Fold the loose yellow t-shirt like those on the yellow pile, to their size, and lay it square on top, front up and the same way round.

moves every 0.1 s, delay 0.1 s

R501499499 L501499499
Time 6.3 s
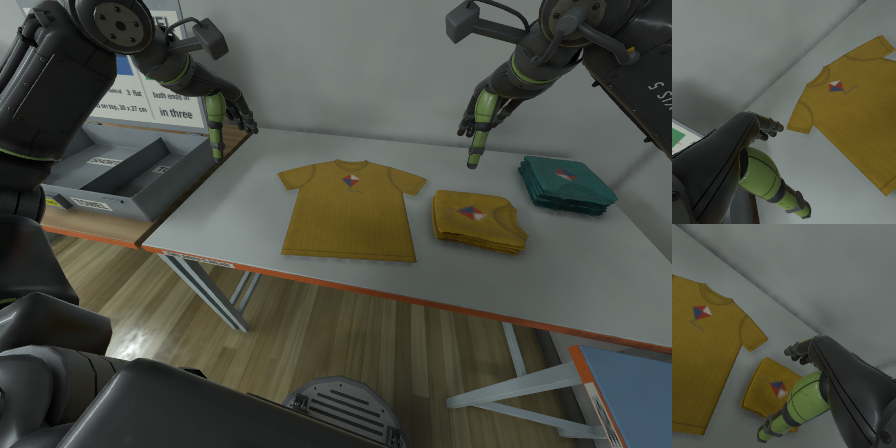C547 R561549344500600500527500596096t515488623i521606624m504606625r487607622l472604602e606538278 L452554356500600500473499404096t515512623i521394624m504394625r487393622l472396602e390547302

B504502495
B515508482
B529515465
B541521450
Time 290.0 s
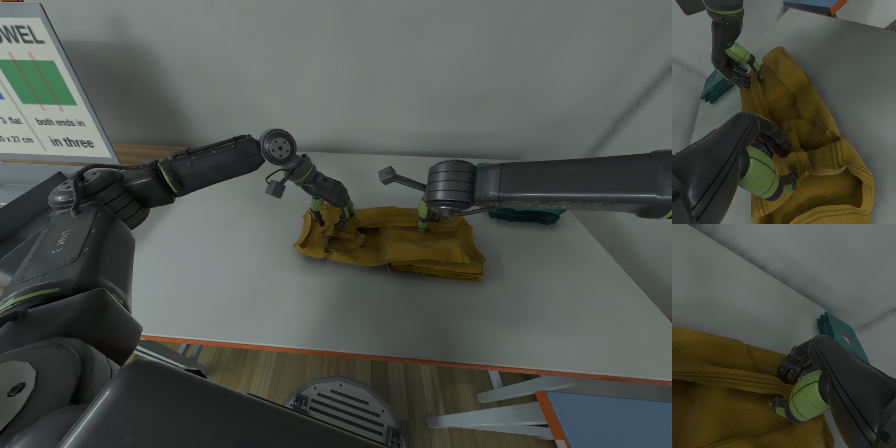C547 R554598344504600505547494588030t515524624i521569625m504569625r487570622l473572609e601526279 L498605347500600500400500510032t515477624i521430625m504429625r488429621l472427609e408560317

hold
L500498499
R500496499 L500494499
R500493499499499501500 L500489499
R501489499498498501500 L500484499
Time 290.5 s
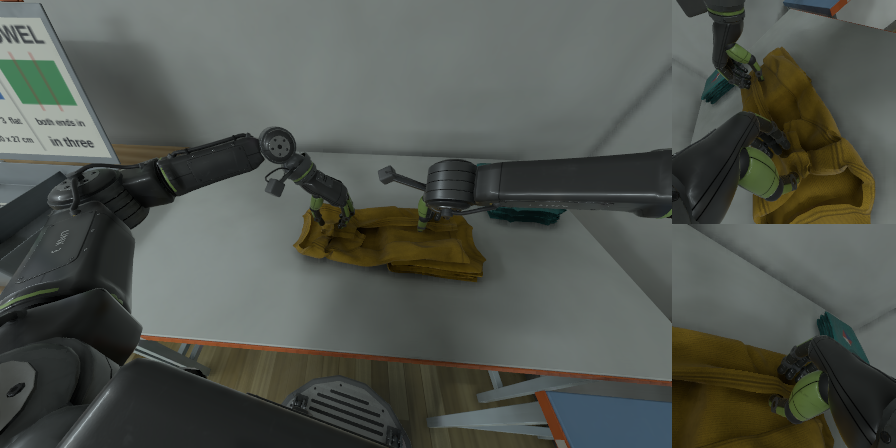C547 R554598344503600505546494588030t515524624i521569625m504569625r487570622l473572609e601526279 L498604347500600500400500510032t515477624i521430625m504429625r488429621l472427609e408560317

R501486498498497501500 L499480500
R499483496498496501500 L497478502
R498482495498494501500 L496479504
R497482495498491501500 L495480507
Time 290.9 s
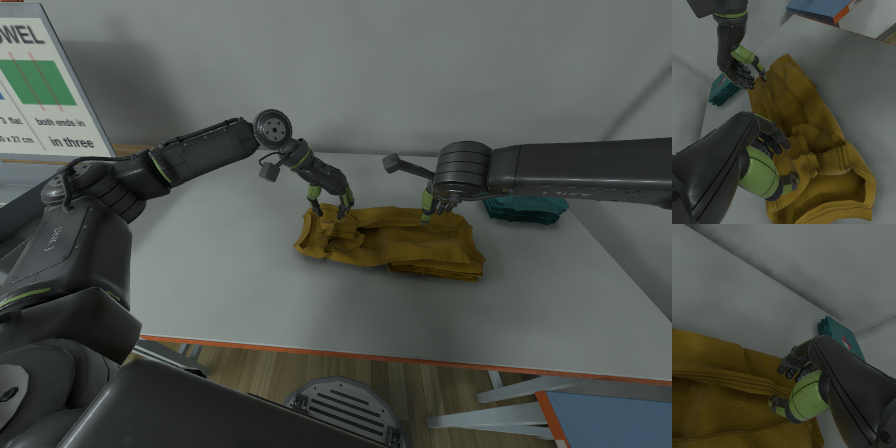C547 R553591343502600502542497591030t515524624i521569625m504569625r487570622l473572609e602524276 L497596348500600500400500510032t515477624i521430625m504429625r488429621l472427609e408557317

R495481493498489501500 L494480510e502489502
R493481492499487501500 L492482512
R492483492499486501500 L491484513
R493486493499488500500 L493488511
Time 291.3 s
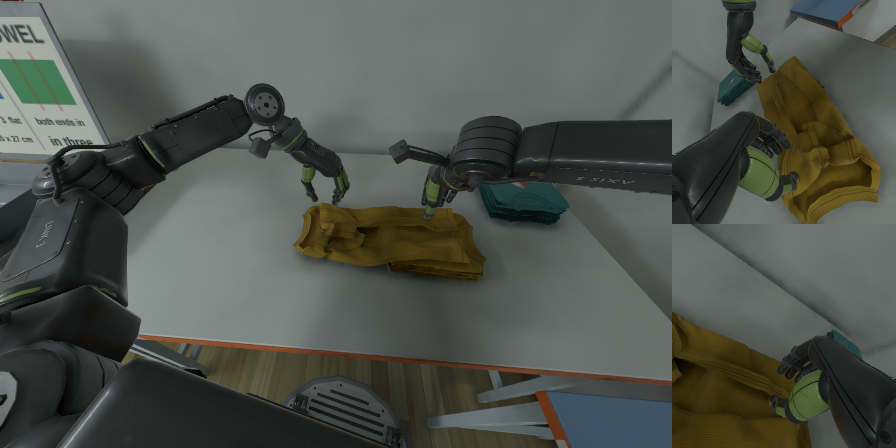C547 R551584340500600500525500597030t515524624i521569625m504569625r487570622l473572609e605521272 L494588353500600500400500510032t515477624i521430625m504429625r488429621l472427609e408553318

R495489494500491500500 L495492509
R497494496500494500500 L497496505
Re500497499
hold
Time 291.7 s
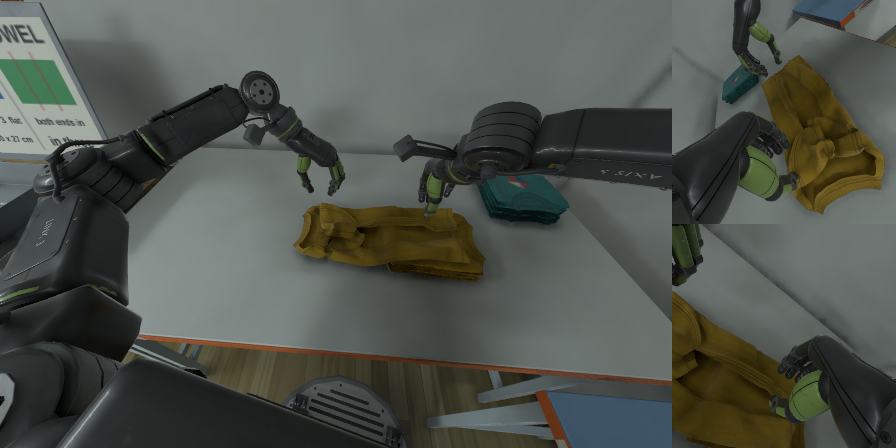C547 R549580339501600500513500599030t515524624i521569625m504569625r487570622l473572609e607520270 L492585356500600500400500510032t515477624i521430625m504429625r488429621l472427609e409552318

hold
hold
hold
R495499498500498500500t500493500i500507500m500507500r500507500l500507500 L500498500500501500500t500502500i500498500m500498500r500498500l500498500
R490499496500494500500 L500499501
